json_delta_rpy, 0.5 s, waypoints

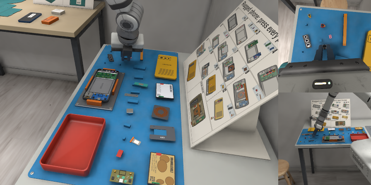R 589 361 25, 1 47 -88, 100 -9 -3, 12. Camera 502 -311 407, 17 75 -64, 98 -18 5

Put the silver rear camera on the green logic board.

{"arm": {"position": {"x": 0.9, "y": 0.3, "z": -5.5}, "rotation": {"roll": 1.4, "pitch": -1.5, "yaw": 1.5}, "grip": 0.09}}
